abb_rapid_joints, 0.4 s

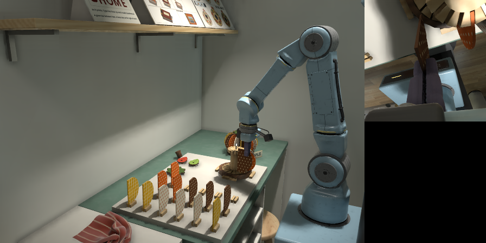R joints 7 5 -6 137 -10 44 -17, 357 -68 140, 1 0 -100, -15 -99 0, 2. Torso joints 453. Base. Camera 47 1084 581, 45 -86 -26, -89 -46 0
MoveAbsJ [7.4,5.3,-5.9,137.0,-10.0,43.5,-17.2], vmax, fine, tool0;
g_MoveTo 1.8;
Set_torso [452.8];
Set_base [0.0,0.0,0.0];

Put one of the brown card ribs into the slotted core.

MoveAbsJ [9.8,6.5,-9.4,137.8,-8.9,41.2,-8.7], vmax, fine, tool0;
g_MoveTo 0.0;
Set_base [0.0,0.2,0.0];
